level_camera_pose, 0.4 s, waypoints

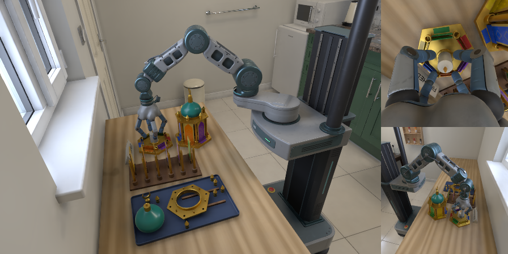R -230 657 1007, 0 100 0, 39 0 -92, 60, tips 0 -40 157, 40 0 157, 0 40 157, -40 0 157. Base. Camera 730, -4 54 84, 100 7 0
R442664502500600500539500408060t500500500i500500500m500500500r500500500 B500500500

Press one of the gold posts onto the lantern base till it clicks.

R445647499500600500542500409035t500515500i485500500m500485500r515500500
